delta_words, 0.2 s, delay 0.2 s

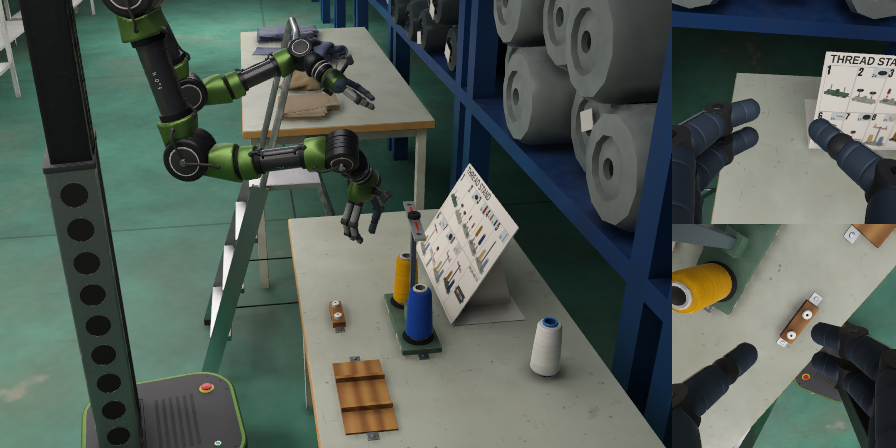R 52 804 1606, 0 100 0, -69 0 -73, 39, tips 0 -28 145, 12 28 146, -12 27 146. L 81 638 2100, 82 57 4, 6 -1 -100, 36, tips 0 27 146, 12 -26 146, -12 -26 147. Base. Camera 1802, -1 44 90, 100 2 0

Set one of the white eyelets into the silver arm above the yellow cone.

R left 51 down 98 away 3 tipaway 0 open 1t500500500i500500500m500500500 L right 0 tipaway 0 open 1t500500500i500500500m500500500 B500500500
